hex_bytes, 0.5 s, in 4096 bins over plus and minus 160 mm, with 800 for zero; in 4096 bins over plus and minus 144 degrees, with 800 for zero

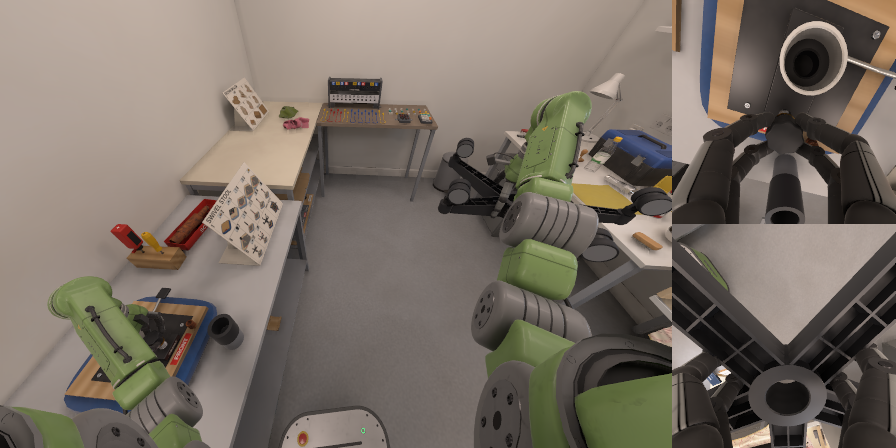R 491 436 516, 0 100 0, 43 0 90, 118, tips 17 -64 145, 18 70 144, -18 45 146, -18 -40 146. L -534 694 215, 0 100 -1, -20 1 98, 22, tips 19 20 146, 18 -18 146, -18 -18 146, -18 20 146. Base. Camera 1541, 0 71 70, 100 0 0

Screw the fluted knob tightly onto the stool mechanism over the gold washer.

8008008008008008002EA8008008008008008008008008008008008008017FC7FF800800800C028088F48438006A087580069F87480096587F800800800
